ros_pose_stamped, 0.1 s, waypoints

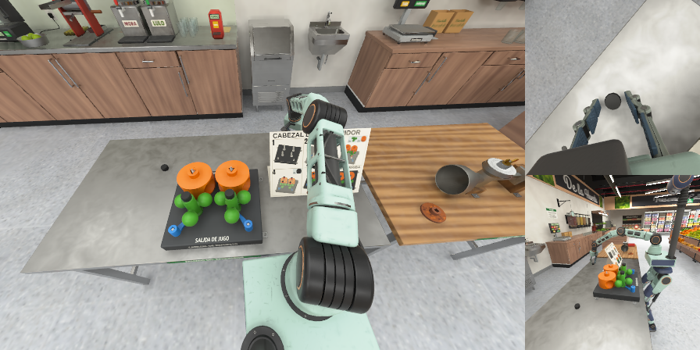R 764 -166 -20, 24 -18 -95, -62 -79 0, 56. Base. Camera -6 125 671, 60 -8 -80, -13 -99 0
pose: {position: {x: 0.7642, y: -0.1655, z: -0.0198}, orientation: {x: 0.934, y: -0.322, z: 0.144, w: 0.048}}
gripper: {position: 0.0563}
base: {forward: 0.0000, left: 0.0000, turn_left: 0.000}

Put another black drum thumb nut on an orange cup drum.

pose: {position: {x: 0.7640, y: -0.1656, z: -0.0191}, orientation: {x: 0.934, y: -0.322, z: 0.144, w: 0.048}}
gripper: {position: 0.0052}
base: {forward: 0.0003, left: -0.0003, turn_left: 0.000}
